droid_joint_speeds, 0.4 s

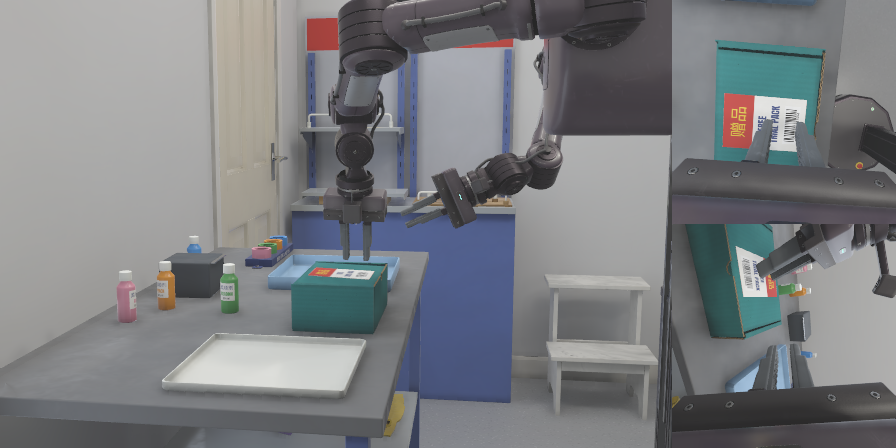R joints 45 84 -122 131 56 -19 -37, 391 -257 177, 89 21 -41, 41 3 91, 14. L joints 83 -2 -107 72 -57 0 79, 470 -137 124, 4 -25 -97, -100 -7 -2, 27. Torso joints 849. Base. Camera 141 1303 388, 24 -96 -14, -97 -25 -1

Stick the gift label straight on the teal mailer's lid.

[-0.01, -0.03, -0.01, -0.04, 0.01, 0.01, 0.03, 0.30, 0.15, 0.53, 0.08, 0.58, -0.09, -0.02, 0.03, 0.19, 0.012, 0.000, 0.000, 0.000]
